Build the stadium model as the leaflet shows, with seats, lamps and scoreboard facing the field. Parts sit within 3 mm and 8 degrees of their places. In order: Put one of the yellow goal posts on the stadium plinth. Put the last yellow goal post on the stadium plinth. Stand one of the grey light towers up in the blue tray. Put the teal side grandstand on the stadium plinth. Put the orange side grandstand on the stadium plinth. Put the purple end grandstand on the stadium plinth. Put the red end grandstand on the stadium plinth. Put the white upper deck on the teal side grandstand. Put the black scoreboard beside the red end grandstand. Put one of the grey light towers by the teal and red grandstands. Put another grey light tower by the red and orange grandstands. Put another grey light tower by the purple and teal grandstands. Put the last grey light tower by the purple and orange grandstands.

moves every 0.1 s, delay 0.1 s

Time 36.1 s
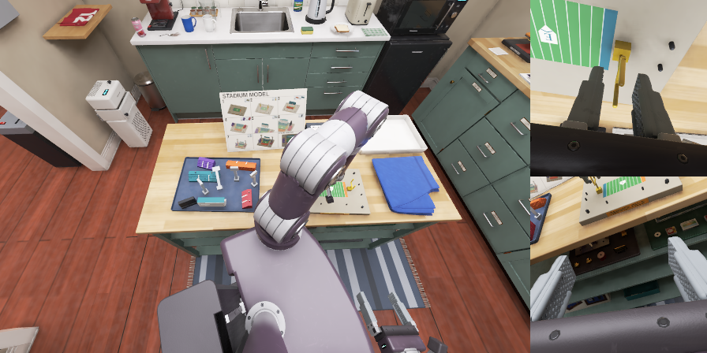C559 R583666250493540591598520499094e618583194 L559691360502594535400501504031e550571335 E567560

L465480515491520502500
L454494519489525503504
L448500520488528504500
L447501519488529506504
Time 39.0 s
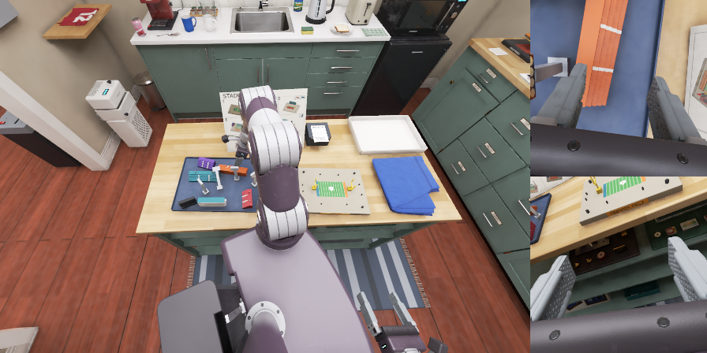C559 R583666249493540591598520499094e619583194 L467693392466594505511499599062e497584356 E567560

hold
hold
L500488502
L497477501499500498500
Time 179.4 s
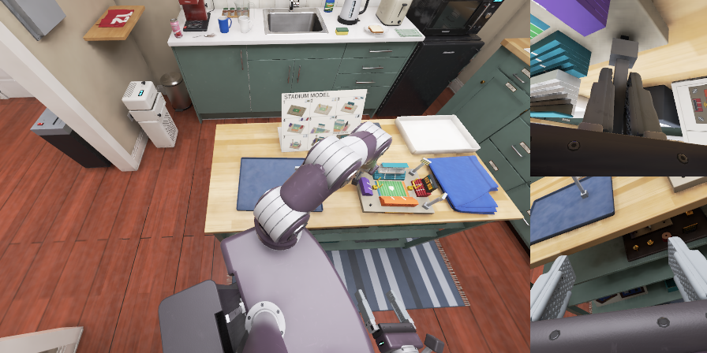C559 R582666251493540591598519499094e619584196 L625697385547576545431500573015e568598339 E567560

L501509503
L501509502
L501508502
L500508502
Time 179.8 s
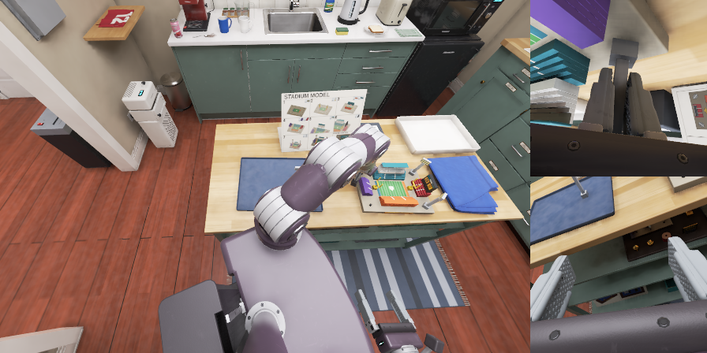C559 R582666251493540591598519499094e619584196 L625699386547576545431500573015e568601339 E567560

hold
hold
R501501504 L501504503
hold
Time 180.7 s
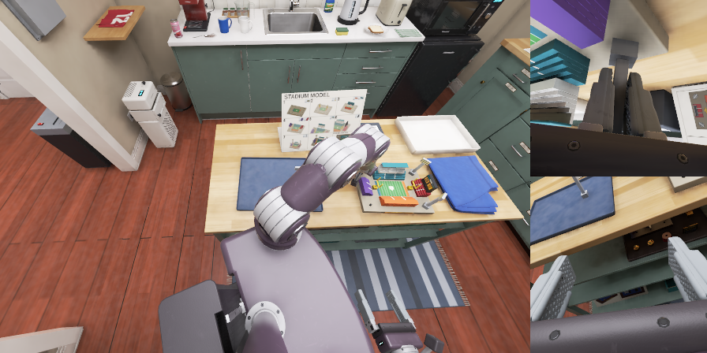C559 R582666251493540591598519499094e619584197 L625699386547576545432500573015e568601339 E567560

L500504502500500500509
hold
hold
L502494502
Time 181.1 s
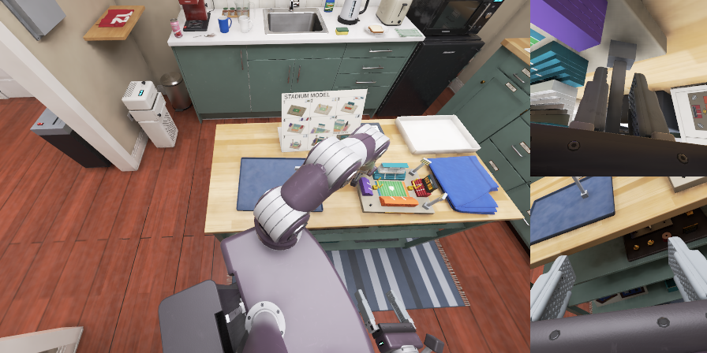C559 R582666251493540591598519499094e619584196 L625699385547576545431500573024e568601339 E567560

L502482502
L501469502
L501458502
L500452502
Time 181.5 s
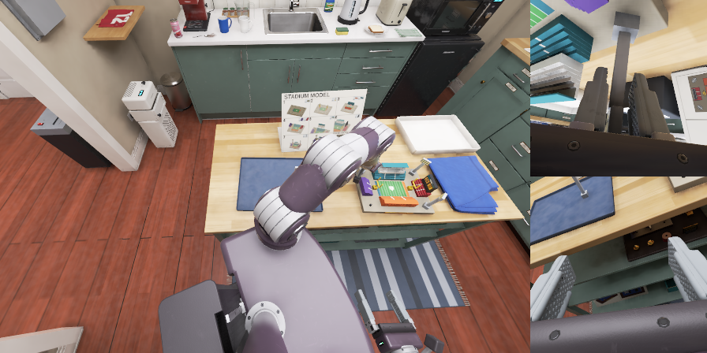C559 R582666251493540591598520499094e619584196 L625689385547576545432500573024e567594338 E567560

L498449502499499500500
L487457502499496500505
L469471501500491501500
L454487499500487501508
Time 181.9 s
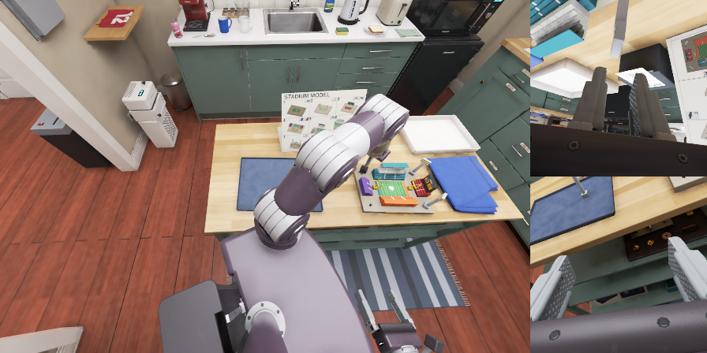C559 R582666251493540591598520499094e619584196 L621669385546576547429500570029e563576335 E567560

L447500498499485501500
L444508498499484501506
L443511498500484501500
L443511497500484501505
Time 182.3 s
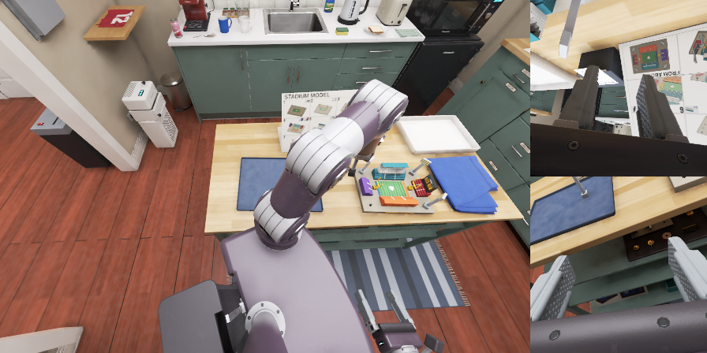C559 R582666251493540591598520499094e619584196 L598667383535576555416500553040e556566333 E567560

L443510497500483501500
L443509497500483501505
R501502503 L443509497500484501500
L443510497500484501505
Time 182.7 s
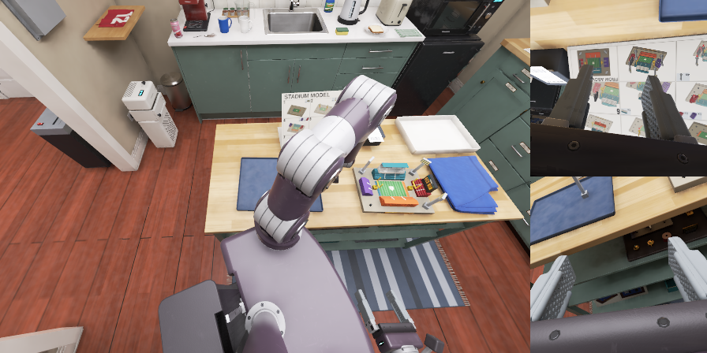C559 R582666251493540591598520499094e619584196 L574670381521576561406500533050e549564333 E567560

L443510497500483501500
L444510497500484501505
L445509496500484500500
L455513497500487500500
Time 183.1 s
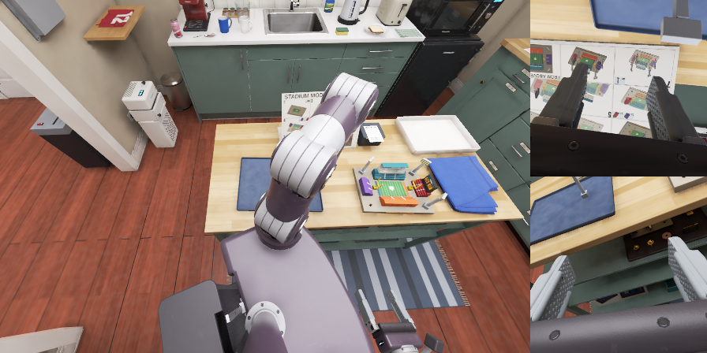C559 R582666251493540591598520499094e620584197 L550673379507576565401500511060e542564336 E567560

L470521498500491501500
L485521500500495501500
L495512501
L500505501
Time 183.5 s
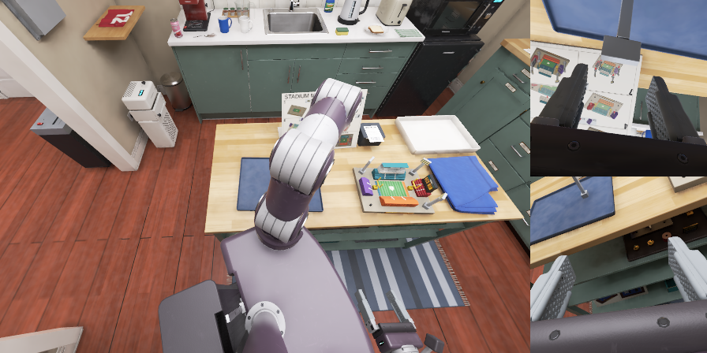C559 R582666251493540591598519499094e620584196 L539680378500576565400500500060e538569340 E567560

hold
hold
hold
L503516501499500500500
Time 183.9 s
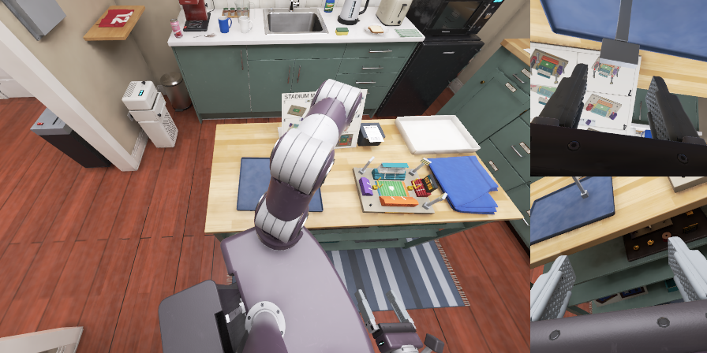C559 R582666251493540591598519499094e620584197 L539680378500576565400500500060e539570340 E567560

L504531500498500500500
L504541500
L502543501
L501537501
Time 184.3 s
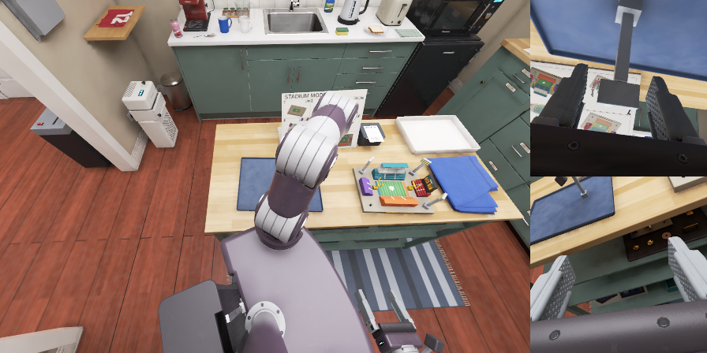C559 R582666251493540591598519499094e620584196 L540692378500577564400500500060e541579343 E567560

L500528500
L500516500500501499500
hold
hold
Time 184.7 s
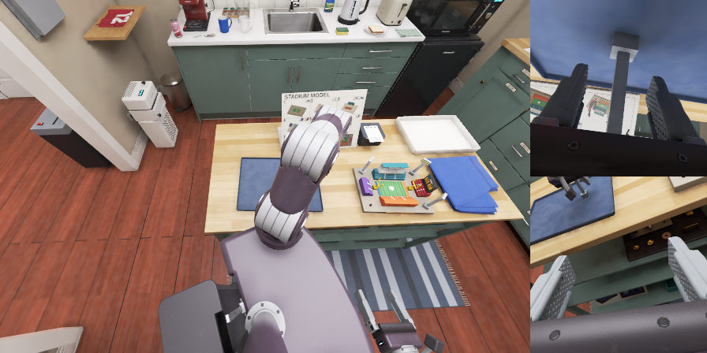C559 R582666251493540591598519499094e620584196 L540701377501577564400500500060e543591346 E567560

L501502502
L501502502500500501460
L501502502500500501460
L501503502500500500460
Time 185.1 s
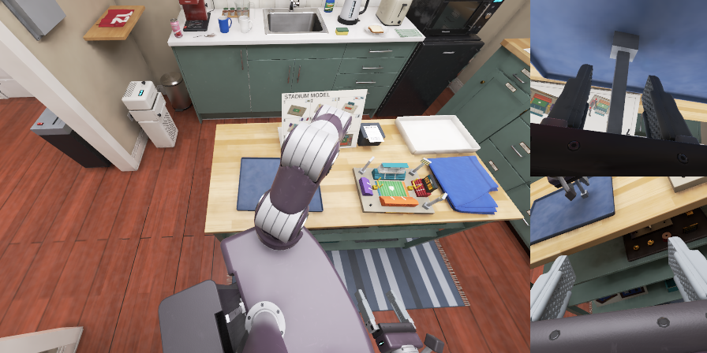C559 R582666251493540591598519499094e620584196 L540701377500577564400500501036e543591346 E567560

L501503502500500500479
hold
hold
L500501502
L501490502
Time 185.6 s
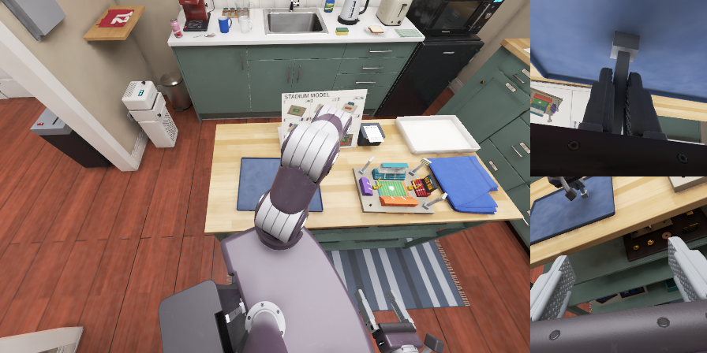C559 R582666251493540591598519499094e620584197 L540701378500577564400500501015e543591346 E567560

L503478501
L513473496499503500500
L526475491500507500500
L539486486500510500500
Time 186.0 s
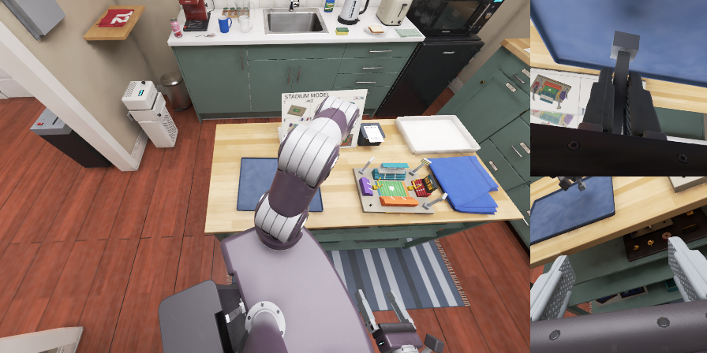C559 R582666251493540591598519499094e620584196 L544692376502577564400500504015e543582343 E567560

L547497483500513500500
L551502482500514500500
L552502481499514500500
L552502480499514500500
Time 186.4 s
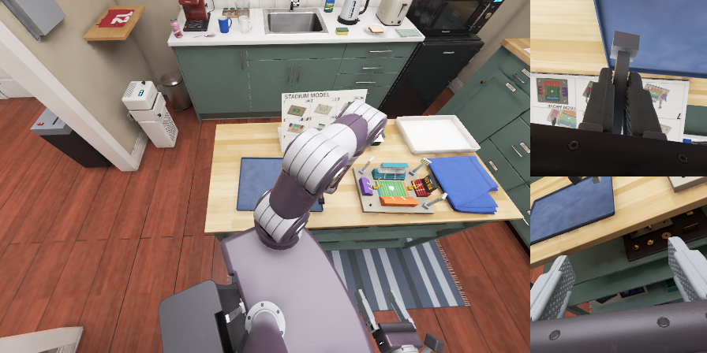C559 R582666251493540591598519499094e619584197 L562689368513577563402499521015e553578334 E567560

L551502480499515499500
L551502479500515499500
L552502479500515500500
L553502479499514500500
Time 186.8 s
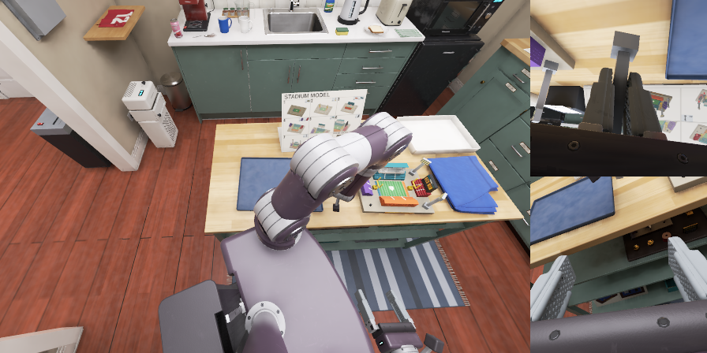C559 R582666251493540591598519499094e620584197 L584689359526577559409499540015e562578325 E567560

L553503479499514500500
L552502479499515499500
L552502479499515499500
L550502479500514500500
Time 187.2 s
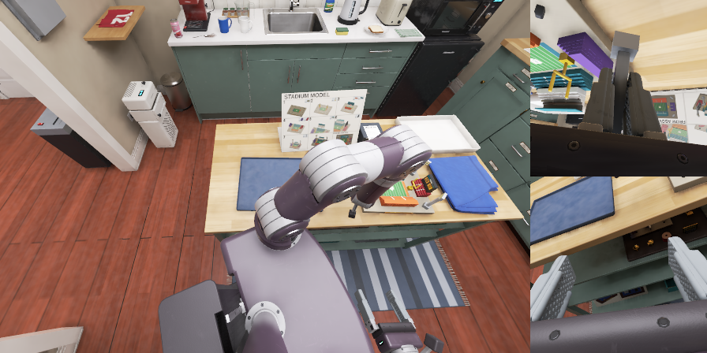C559 R582666251493540591598519499094e619584197 L605689349537577552418499558015e569580317 E567560

L547503480500513500500
L538507485499511499500
L527510490499508499500
L515508495
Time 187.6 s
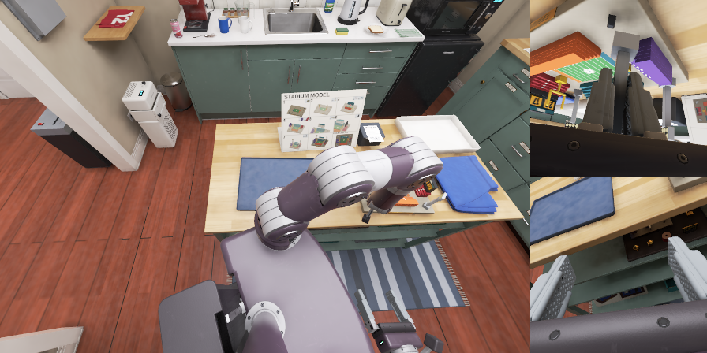C559 R582666251493540591598519499094e619584197 L622690342545577546429500570015e574583313 E567560

hold
hold
hold
hold
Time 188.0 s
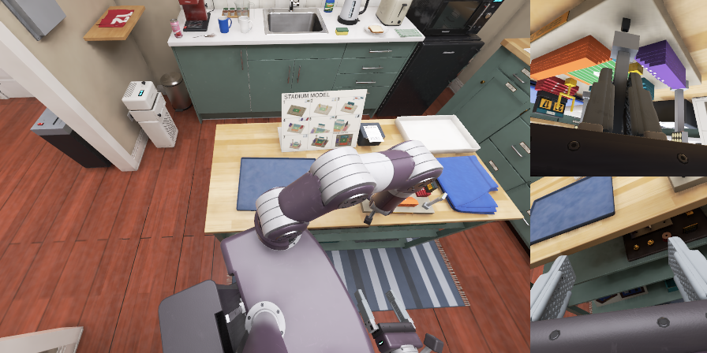C559 R582666251493540591598519499094e619584197 L624691341546577545430500572015e576585312 E567560

hold
L502503501
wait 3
L501503501
L500505500
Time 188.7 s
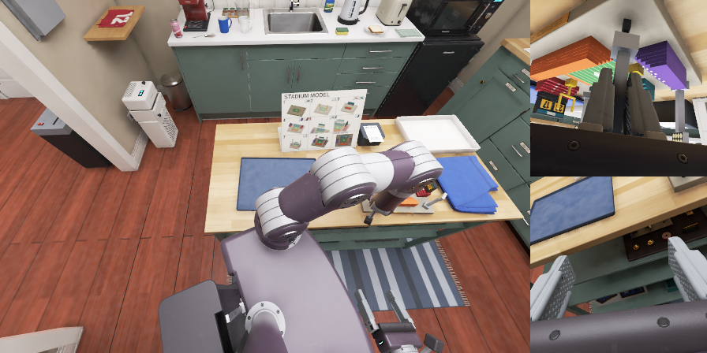C559 R582666251493540591598519499094e619584197 L624691340546577545430500572015e576585312 E567560

L500507500
L500508501500500499500
L501507501
L501507501
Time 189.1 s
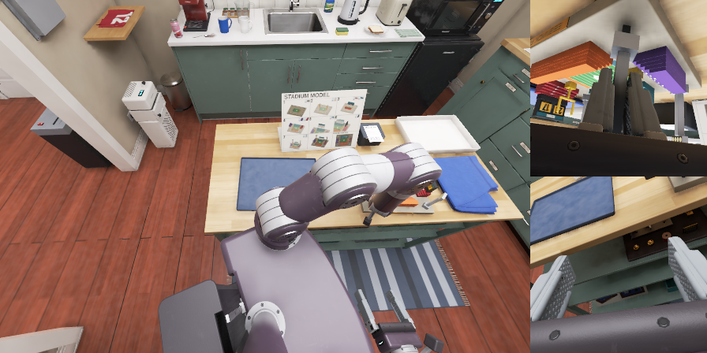C559 R582666251493540591598519499094e619584197 L624693340546576545430500572015e576586311 E567560

L501507501
L501508502
L501508502
L501507502
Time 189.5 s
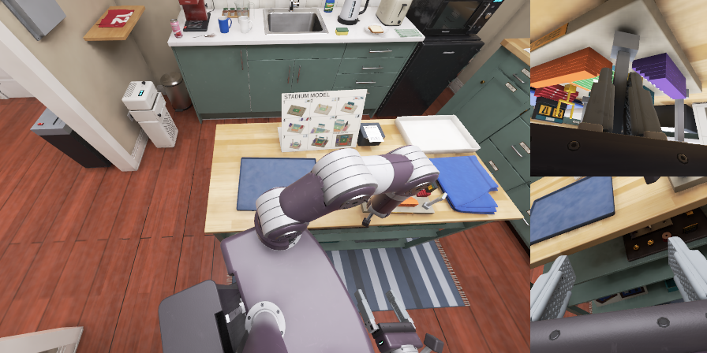C559 R582666251493540591598519499094e619584197 L624695340547576545430500572015e577589312 E567560

L501507501
L501507501
L501509501
L501503502500500500500
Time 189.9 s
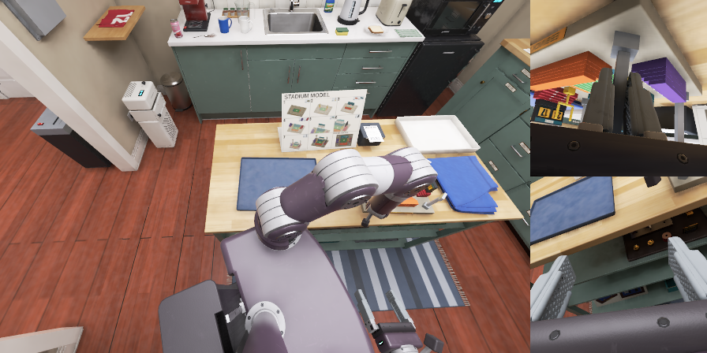C559 R582666251493540591598519499094e620584197 L624697340547576545430500572015e577590312 E567560

hold
L501503502499500501500
R500501503
hold
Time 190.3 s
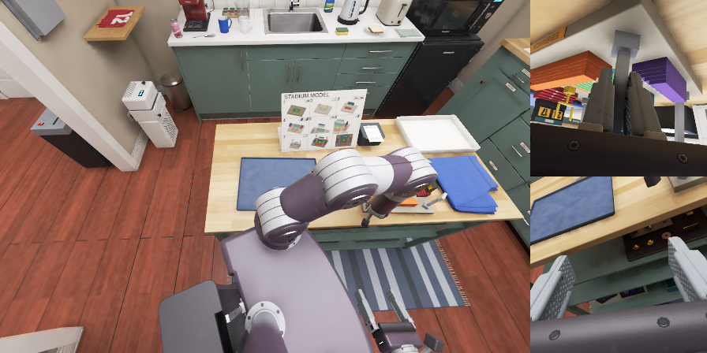C559 R582666251493540591598520499094e619584197 L624697340547576545430500572015e577590312 E567560

hold
L501503501500500501535
hold
hold
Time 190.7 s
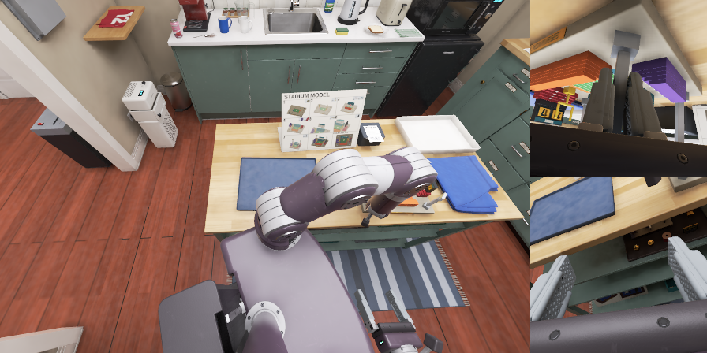C559 R581666251493540591598519499094e619585197 L624697340547576545430500572015e577590312 E567560

hold
hold
L501494501
L501481501
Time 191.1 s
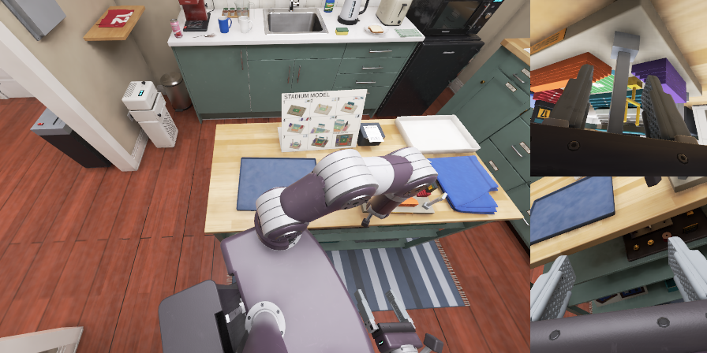C559 R581666251493540591598519499094e619585197 L624697340546576545430500572050e577590312 E567560

L501468502
L501459502
L496456506
L488456513499500500504
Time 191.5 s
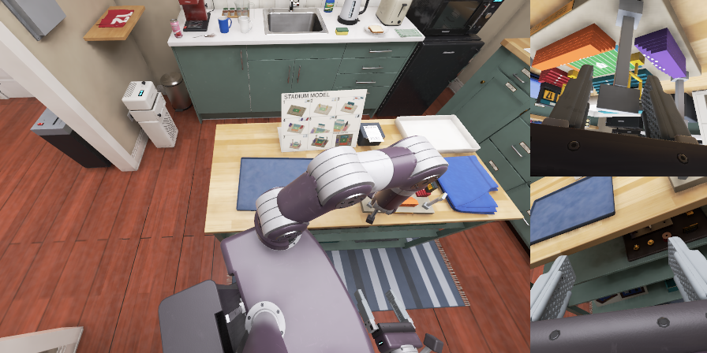C559 R581666251493540591598520499094e619585197 L624684340547576545430500572050e573578311 E567560

L477467522
L467482529500500500504
L461494534
L459498536500500501503
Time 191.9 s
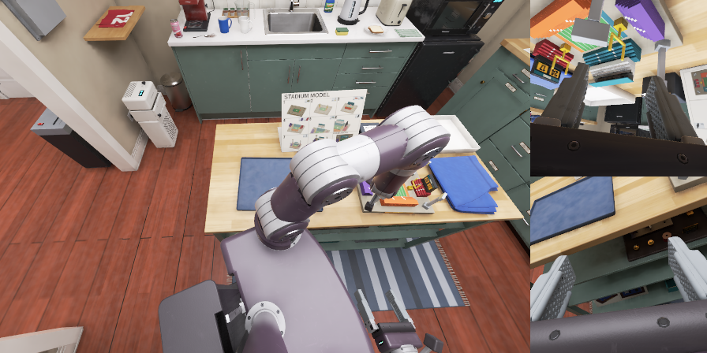C559 R581666251493540591598520499094e619585197 L615669347547576544431501572058e563564315 E567560

L459499535
L459499535500499500503
L460499534
L461499533
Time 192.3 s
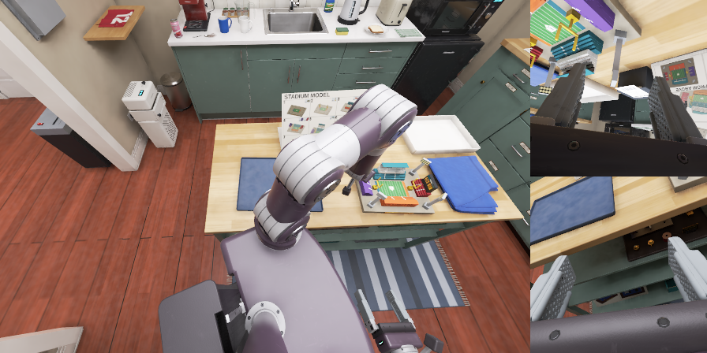C559 R582666251493540591598520499094e619585197 L597667361547576544431500572064e551561324 E567560

L466500530
L472500526
L482501518
L492502509500500501503
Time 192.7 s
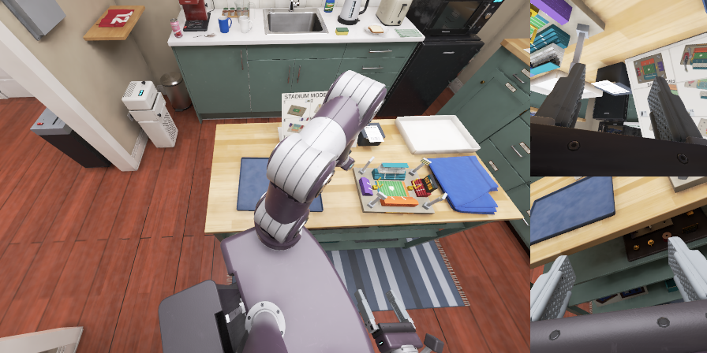C559 R582666251493540591598519499094e620584196 L582666373547576545431501572064e541560332 E567560

L499502504
hold
hold
hold
